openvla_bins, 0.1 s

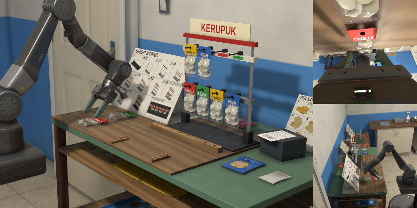R -269 36 2014, -52 83 -22, 63 20 -75, 76. Base. Camera 617, 1 -97 -26

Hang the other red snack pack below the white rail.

128 134 129 128 128 128 177 128 128 128
